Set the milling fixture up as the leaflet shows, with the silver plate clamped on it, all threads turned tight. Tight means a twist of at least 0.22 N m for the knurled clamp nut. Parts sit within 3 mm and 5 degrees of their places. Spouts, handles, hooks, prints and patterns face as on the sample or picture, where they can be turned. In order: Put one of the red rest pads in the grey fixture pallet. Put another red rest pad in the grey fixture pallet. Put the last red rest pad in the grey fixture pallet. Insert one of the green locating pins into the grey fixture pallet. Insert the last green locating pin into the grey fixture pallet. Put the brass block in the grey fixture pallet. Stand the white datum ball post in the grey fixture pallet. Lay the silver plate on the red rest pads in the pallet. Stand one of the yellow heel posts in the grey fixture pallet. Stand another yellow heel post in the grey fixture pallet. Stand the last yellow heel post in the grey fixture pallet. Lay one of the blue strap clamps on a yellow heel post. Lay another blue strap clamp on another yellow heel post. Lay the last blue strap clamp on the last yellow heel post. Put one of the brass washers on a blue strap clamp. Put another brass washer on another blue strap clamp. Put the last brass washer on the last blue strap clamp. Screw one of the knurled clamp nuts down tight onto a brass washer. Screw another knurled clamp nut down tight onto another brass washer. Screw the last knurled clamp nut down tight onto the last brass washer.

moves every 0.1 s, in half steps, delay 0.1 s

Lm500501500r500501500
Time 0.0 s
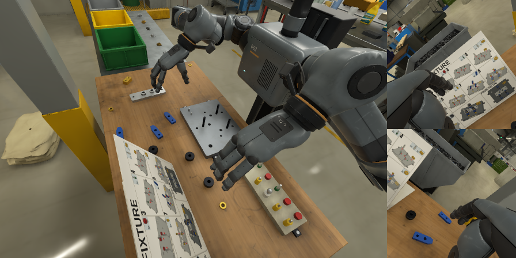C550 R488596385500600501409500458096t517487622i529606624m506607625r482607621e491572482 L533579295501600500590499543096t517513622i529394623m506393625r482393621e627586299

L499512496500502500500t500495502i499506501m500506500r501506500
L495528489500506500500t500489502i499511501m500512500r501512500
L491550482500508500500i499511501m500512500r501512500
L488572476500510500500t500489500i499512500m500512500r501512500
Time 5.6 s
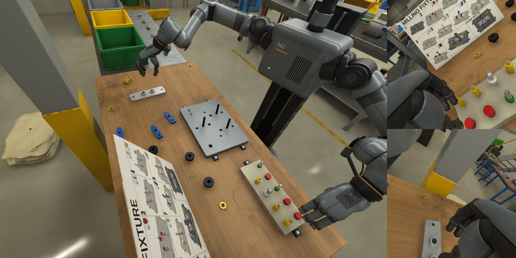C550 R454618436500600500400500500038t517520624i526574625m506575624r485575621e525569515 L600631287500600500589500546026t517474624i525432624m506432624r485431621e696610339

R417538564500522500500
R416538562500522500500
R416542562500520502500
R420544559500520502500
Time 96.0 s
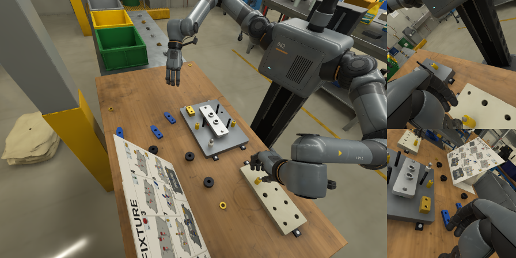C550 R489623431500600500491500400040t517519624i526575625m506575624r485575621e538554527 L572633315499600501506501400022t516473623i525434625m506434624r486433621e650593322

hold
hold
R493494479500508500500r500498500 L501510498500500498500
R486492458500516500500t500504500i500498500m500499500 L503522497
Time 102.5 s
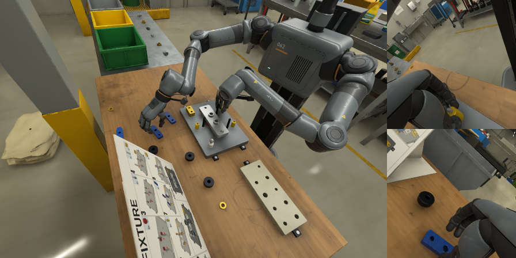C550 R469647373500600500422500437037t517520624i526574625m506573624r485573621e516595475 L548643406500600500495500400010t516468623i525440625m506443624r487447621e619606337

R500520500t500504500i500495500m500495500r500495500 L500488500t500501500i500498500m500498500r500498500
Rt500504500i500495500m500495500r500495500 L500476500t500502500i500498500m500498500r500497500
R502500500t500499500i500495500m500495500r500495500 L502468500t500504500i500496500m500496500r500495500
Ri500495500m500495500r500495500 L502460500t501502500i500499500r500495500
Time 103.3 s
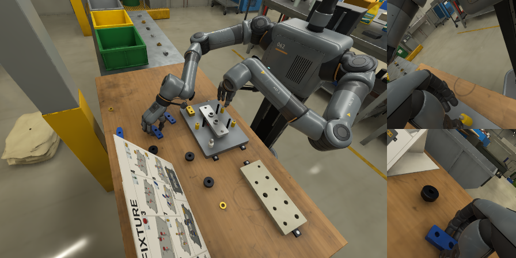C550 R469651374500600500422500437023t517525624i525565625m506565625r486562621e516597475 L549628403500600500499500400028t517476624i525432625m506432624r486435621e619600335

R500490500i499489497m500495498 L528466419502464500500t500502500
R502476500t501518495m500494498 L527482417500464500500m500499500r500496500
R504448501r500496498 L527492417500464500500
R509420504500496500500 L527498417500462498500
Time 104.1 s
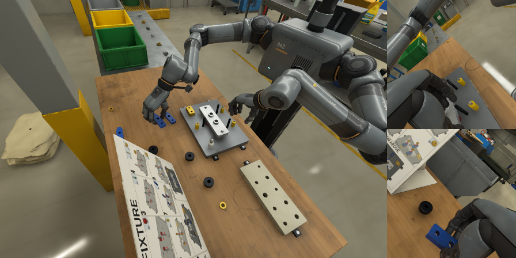C550 R474631376499600500428499430021t517527623i525565624m506564624r486561621e514588481 L560620369500600501550501414040t517482624i526425625m506425624r485425621e652595322

R572478532502462500500 L527500417500462500500
R574490532501460498500r500498499 L527500417500462500500
R574498532500460498500 L527500417500464498500
R574500532500460498500 L527500417500464498500
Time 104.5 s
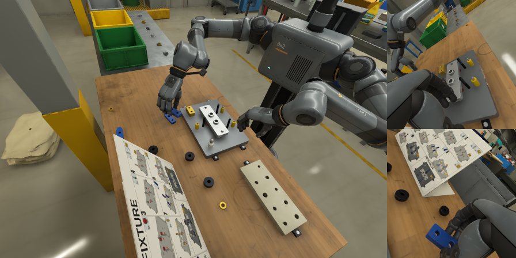C550 R489625382499600500450500413021t517527623i525565624m506564624r486561621e516584493 L566620351499600501573501431040t517482624i526425625m506425624r485425621e668592322

R574500532502460500500e512478540 L527500417500462500500
R574500532502462500500e511472538 L526502420498462500500
R575500531500462498500e513476538 L526506420498464500500e542474510
R576502533500460498500 L525508426500468500500
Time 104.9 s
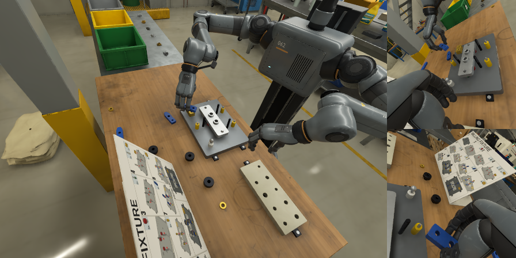C550 R505624389499600500478500403021t517527623i525565624m506565624r486562621e518579502 L572620333500600500589500454040t517482624i526425625m506425624r485425621e680586324

R574498532500460498500 L519508442500474500500
R574502532501462498500 L513514460500482500500
R572502532502462500500 L507508480498490500500
R574502532500460500500
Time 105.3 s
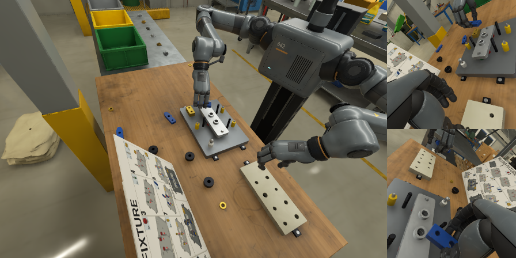C550 R521625396500600500506500400021t517527623i525565624m506565624r486562621e521575509 L577622320500600500596500473040t517482624i526425625m506425624r485425621e687582326

R571504530500462498500 L500500500
R567508529501464498500
R551510523502472500500
R534512514500482500500
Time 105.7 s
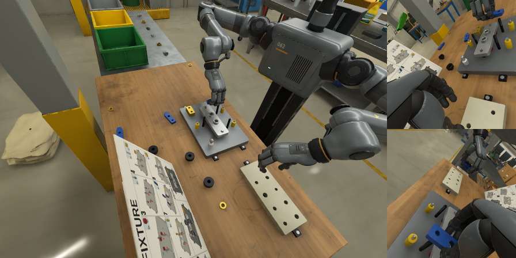C550 R537626402500600500535500406021t517527623i525565624m506565624r486562621e523573513 L577623319499600500597500474040t517482624i526425625m506425624r485425621e687582326

R518508506
hold
R500498500502498500500
R500498500
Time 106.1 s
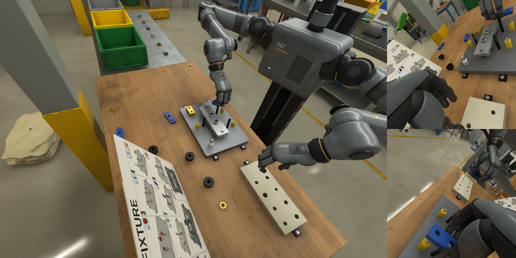C550 R542628404500600500542500409021t517527623i525565624m506565624r486562621e524573514 L577623319500600500597500474040t517482624i526425625m506425624r485425621e687582326

R500498500500500500500
hold
R500500500
R500502498500496500500t500519494r500498500
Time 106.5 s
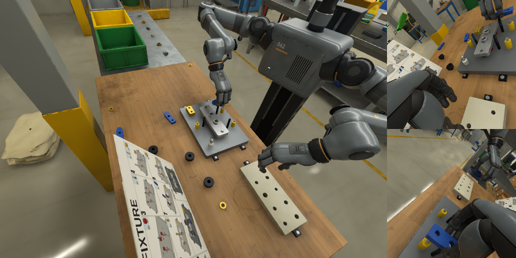C550 R542628404500600500543500410021t517527623i525565624m506565624r486562621e524573514 L577623319500600500597500474040t517482624i526425625m506425624r485425621e687582326

R501506496500492500500
R501508496
R501510498
R500510502r500496499
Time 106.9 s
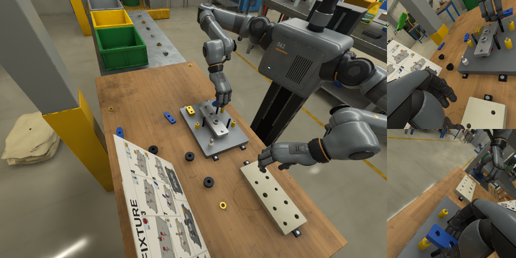C550 R542629404500600500546500411021t516528623i525565624m506565624r486563621e523575512 L577623319500600500597500474040t517482624i526425625m506425624r485425621e687582326

R500510502
R500510500
R500510500
R500510500
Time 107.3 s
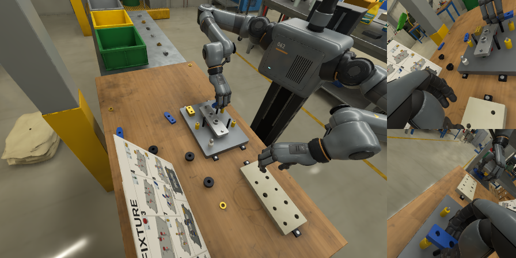C550 R542632404500600500546500411021t516528623i525565624m506565624r486562621e523576512 L577623319499600500597500474040t517482624i526425625m506425624r485425621e687582326

R500510500
R500510500
R500510500
R502510500
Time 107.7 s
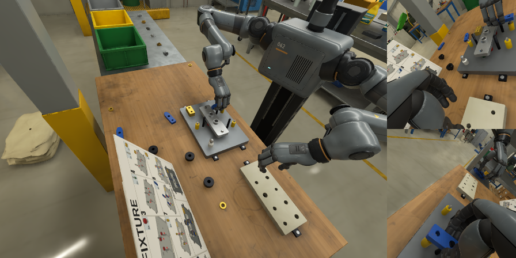C550 R541634404500600500546500411021t516528623i525565624m506565624r486562621e523577512 L577623319500600500597500474040t517482624i526425625m506425624r485425621e687582326

R500510500
R500510502
R500510502t502518495r500496498
R502510500
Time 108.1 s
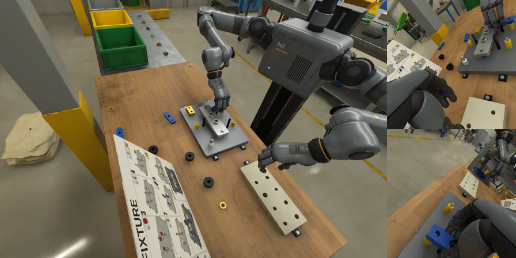C550 R541637404500600500546500411021t516528623i525565624m506565624r486562621e523579512 L577623319500600500597500474040t517482624i526425625m506425624r485425621e687582326

R500508500
hold
R500498500
hold
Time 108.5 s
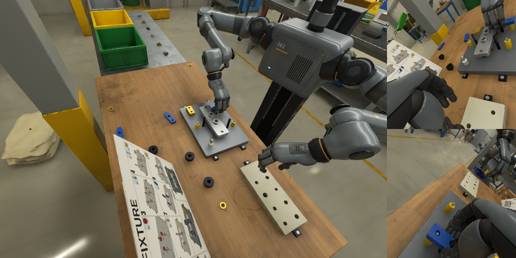C550 R542638404500600500546500411021t516527623i525565624m506565624r486562621e523579512 L577623319499600500597500474040t517482624i526425625m506425624r485425621e687582326

hold
hold
hold
hold
hold
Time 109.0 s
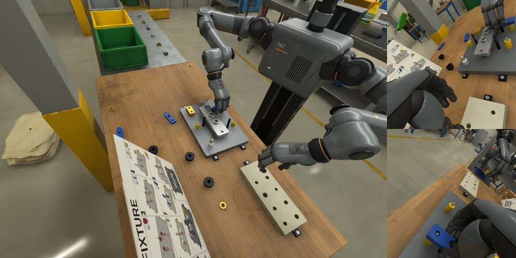C550 R542638404500600500546500411021t516527623i525565624m506565624r486562621e523579512 L577623319499600500597500474040t517482624i526425625m506425624r485425621e687582326

Rt501513496i500493498m500496498r500498500
R500498502t500504499i500498499m500499499r500499500
Rt500499500i500501500m500501500r500501500
R500496500t500499500i500502500m500501500r500501500
R500486500t500498500i500502500m500502500r500502500
R496474499t500501500i500501500m500501500r500501500
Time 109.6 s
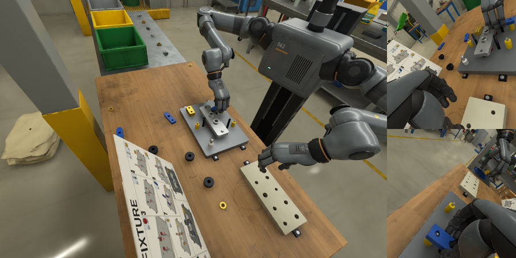C550 R542637404500600500546500411024t516525623i525566624m506566624r486563621e523579512 L577623319500600500597500474040t517482624i526425625m506425624r485425621e687582326

R477460497500498500500t500497500i500503500m500505500r500505500
R452452495500494500500t500491500i501509500m500510500r499513500
R422462492500492500500t500486500i501515500m500515500r498518500
R401480489500490500500t500483500i502518500m500516500r499515500
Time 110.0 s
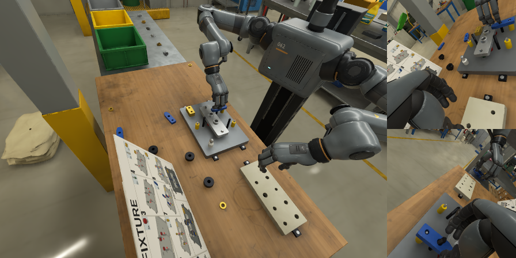C550 R536629403499600500547500412032t516522623i526570624m506571624r486568621e522576512 L577623319499600500597500474040t517482624i526425625m506425624r485425621e687582326

R392494487500490498500t500482500i502518500m500518500r498518500
R390498488500490500500t500481500i502516500m500518500r499517500
R390500488500490502500t501487500i501513500m500514500r499515499
R392502487502490501500t501492500r499510499
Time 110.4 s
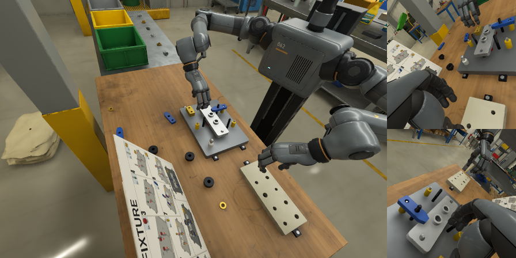C550 R514627401500600499554499416075t516501624i528592625m506592625r483591622e519580505 L577623319499600500597500474040t517482624i526425625m506425624r485425621e687582326

R392510487502490500500
R394522489500490500500t500499500r500502500e484514434
R418550491500492502500
R443572495
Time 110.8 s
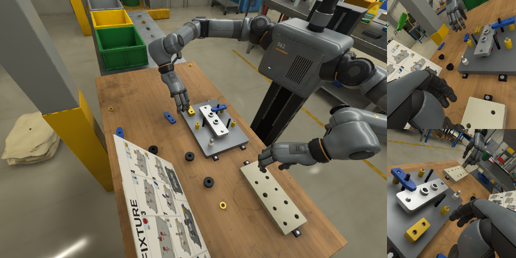C550 R490629398501600500561499421091t517493624i528600625m506600624r483601621e515585492 L577623319499600500597500474040t517482624i526425625m506425624r485425621e687582326

R470572497500498502500
R487554499
R498528500
hold
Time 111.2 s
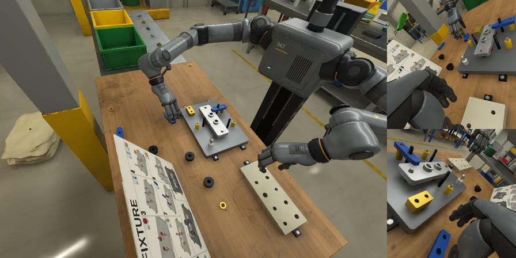C550 R482643397501600500563499422090t517493624i528600625m506600624r483600621e515590485 L577623319500600500597500474040t517482624i526425625m506425624r485425621e687582326

hold
R500500500
R500502500
R500514498
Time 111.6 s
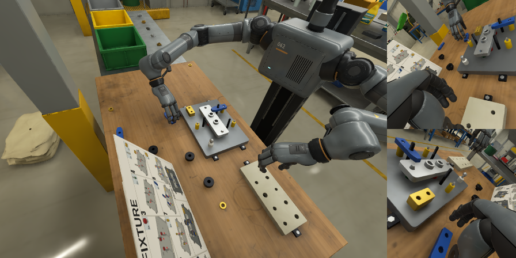C550 R482644397500600500563500422090t517493624i528600625m506600624r483600621e515591485 L577623319499600500597500474040t517482624i526425625m506425624r485425621e687582326

R501526496t500502500i500496500m500497500r500496500
R503534497t500505500i499494500m500495500r501494500
R502532500m500495500
R500518500t500504500i500495500m500495500r501494500
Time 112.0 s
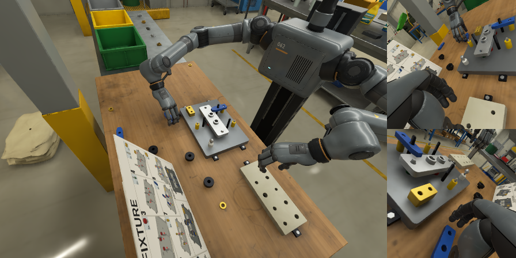C550 R483649396500600500563500422085t517495624i528596625m506598624r483597621e516593484 L577623319499600500597500474040t517482624i526425625m506425624r485425621e687582326

Rt500504500i499495500m500495500r501494500
R500500500t500502500i499494500m500495500r501494500
Rt500499500i500499500m500499500r501494500
Rt500507501i500496501m500499500r500497500
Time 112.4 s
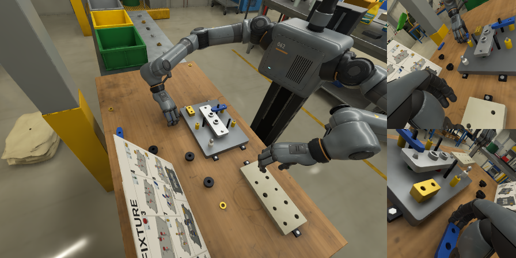C550 R482651396500600500563500422077t517498624i528592624m506592624r484590621e516594483 L577623319499600500597500474040t517482624i526425625m506425624r485425621e687582326

Rt500517501i499493501m500497500
Rt501523501i499489501m500495500
R500498500i499488500
R500490500m500493500r500499500
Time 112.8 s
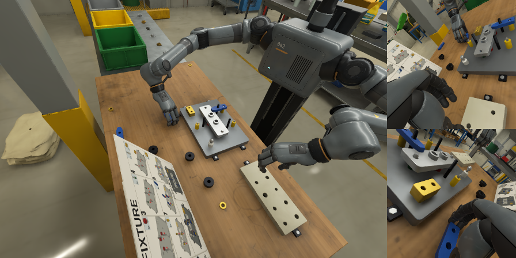C550 R482651397500600500563500422075t516501624i528592625m506593625r484587621e516594483 L577623319500600500597500474040t517482624i526425625m506425624r485425621e687582326

R502476500i499487500
R504446499500502500500
R506420499500508500500e494462516
R513408495500518500500
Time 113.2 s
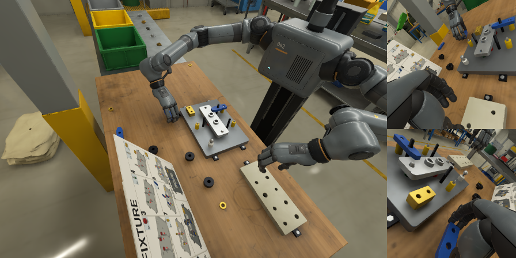C550 R483643396500600500562500421075t516501624i528591625m506592625r484586621e516592484 L577623319500600500597500474040t517482624i526425625m506425624r485425621e687582326

R521410493500528500500
R526432489500534500500
R528458489498538500500
R530480489498538500500
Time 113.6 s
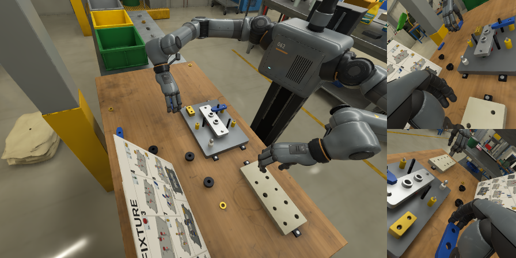C550 R487627394500600500543500410075t516501624i528591625m506592625r484586621e515584491 L577623319500600500597500474040t517482624i526425625m506425624r485425621e687582326

R528488489500538498500
R530494489500538498500
R528496489500538500500
R528498489500538500500
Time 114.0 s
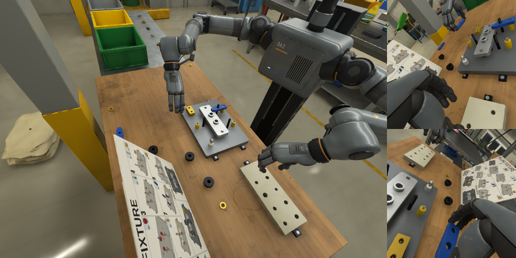C550 R494625392500600500515500401075t516501624i528591625m506592625r484586621e517581498 L577623319500600500597500474040t517482624i526425625m506425624r485425621e687582326

R530498489500540500500
R530498489498540500500e502486510
R530498489498538499500t503520500e501494506 Le498506500
R528498489500538498500e499504496
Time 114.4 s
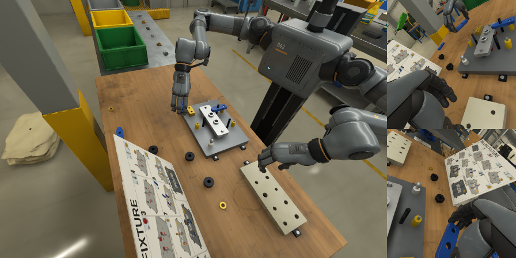C550 R500625389499600500486500401075t516501624i528591625m506592625r484586621e518578502 L577623319500600500597500474040t517482624i526425625m506425624r485425621e687583326

R530498487500538500500 Le500492500
R530500487500540500500
R530498487500540500500
R530500489500538500500
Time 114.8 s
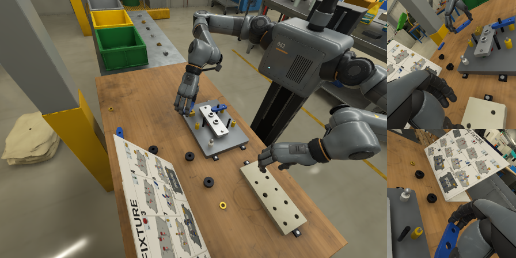C550 R506625387500600500458500409075t518501624i528592625m506592625r484586621e517580500 L577623319500600500597500474040t517482624i526425625m506425624r485425621e687582326

R528498489498538500500
R528498489500538498500
R530500489500538498500
R530500489500538500500
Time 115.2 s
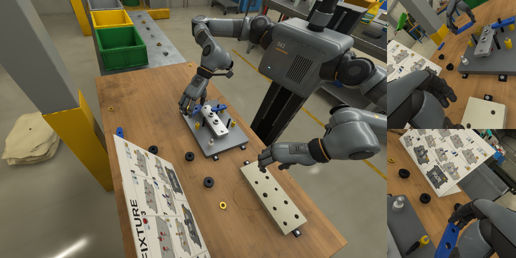C550 R512625384500600500434500425075t518501624i528592625m506592625r484586621e516584494 L577623319500600500597500474040t517482624i526425625m506425624r485425621e687582326

R530502489500538500500
R530504489500538500500
R526506489500534500500
R520510491500526500500
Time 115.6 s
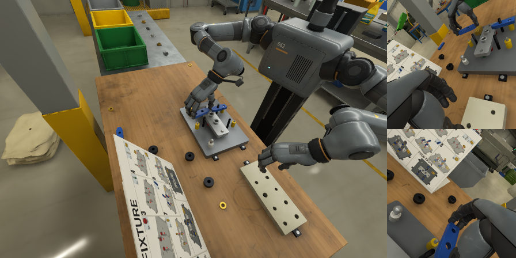C550 R519626382500600499415500447075t518501624i528592625m506592625r484586621e515588484 L577623319500600500597500474040t517482624i526425625m506425624r485425621e687582326

R515510494500520500500e499506471
R508506498
hold
hold
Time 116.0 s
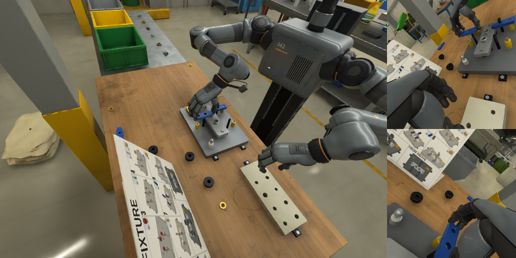C550 R521628381500600500409500458075t518501624i528592625m506592625r484586621e515590478 L577623319500600500597500474040t517482624i526425625m506425624r485425621e687582326

hold
R500502500
R500506502
R500510502
R500510502t501519500
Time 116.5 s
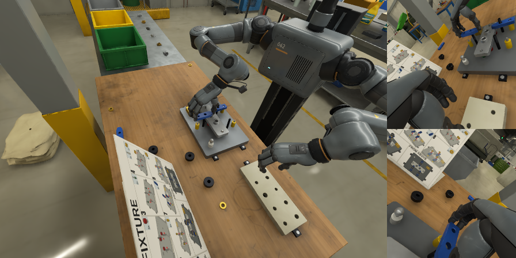C550 R521629381500600500410500457075t518501624i528592625m506592625r484586621e515591478 L577623319500600500597500474040t517482624i526425625m506425624r485425621e687582326

R500510502
R500510500
R500510500
R500510500
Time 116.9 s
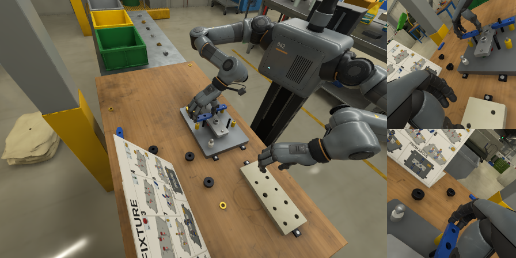C550 R521631381500600500409500457075t517501624i528591625m506592625r484586621e515592478 L577623319500600500597500474040t517482624i526425625m506425624r485425621e687582326

R500510500
R502510500
R502510501
R500510502
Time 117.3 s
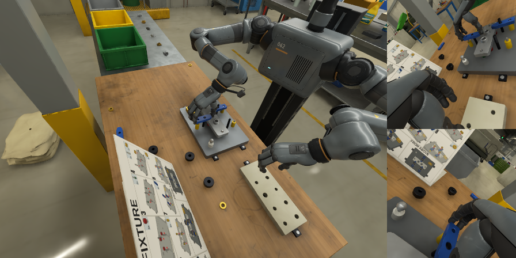C550 R521634381500600500410500457075t517500624i528591625m506592625r484586621e515593478 L577623319500600500597500474040t517482624i526425625m506425624r485425621e687582326

R500510500
R500510500
R500510500
R500510500
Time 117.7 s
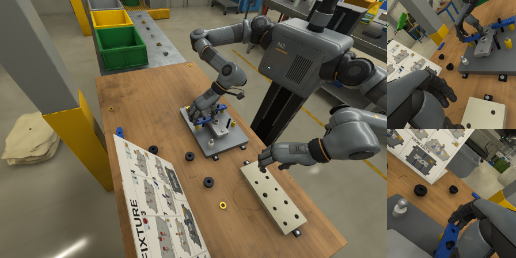C550 R521636381500600500410500457075t517500624i528591625m506592625r484586621e516594479 L577623319500600500597500474040t517482624i526425625m506425624r485425621e687582326

R500510500
R500508502
R500506502
hold
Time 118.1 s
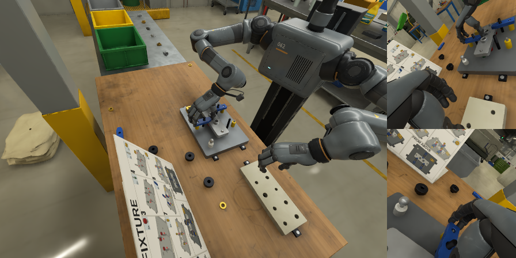C550 R521638381500600499410499457075t517500624i528591625m506592625r484586621e516595479 L577623319499600500597500474040t517482624i526425625m506425624r485425621e687582326

hold
R500500500
hold
hold
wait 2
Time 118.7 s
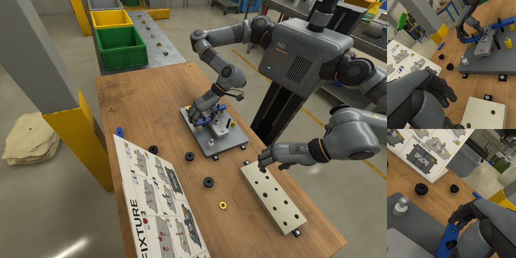C550 R521638381500600500409500457075t517500624i528591625m506592625r484586621e516595478 L577623319500600500597500474040t517482624i526425625m506425624r485425621e687582326

hold
R499500502t500511501i500493501m500497500
R499498502t500501500i500499500m500499500
Rt500499500i500501500m500501500r500501500
R500496500t500498500i500501500m500502500r500502500
R500486500t500498500i500502500m500502500r500503500
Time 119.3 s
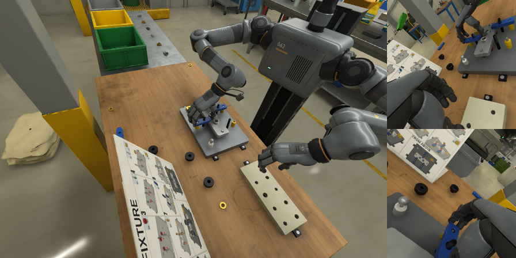C550 R521638381500600500410500457077t517499624i528593625m506593625r484586621e516595479 L577623319499600500597500474040t517482624i526425625m506425624r485425621e687582326

R497476503500502500500t500504500i500498500m500499500r500501500
R473470517500504500500t500512501i499493501m500496500
R447472527500504500500t500520501i499489501m500494500r500499500
R418486528500504500500t500501500i500499500m500498500r500497500
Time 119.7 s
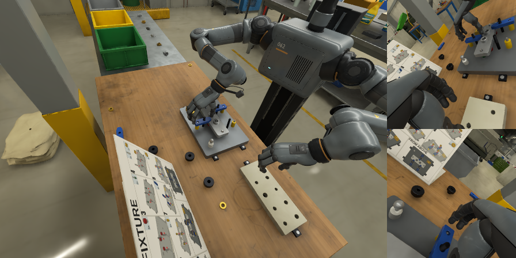C550 R519633382500600500409500459074t517502624i528591625m506593625r484588621e515593480 L577623319499600500597500474040t517482624i526425625m506425624r485425621e687582326

R400502522500506500500t500500499i500497499m500495500r501492500
R391512510500506500500t500502499i499493499m500490500r501488500e500488518
R388514498500506500500t500508500i499490500m500488500r501489500e499490502
R390514490t500511500i499489500m500488500r500495500e497494488
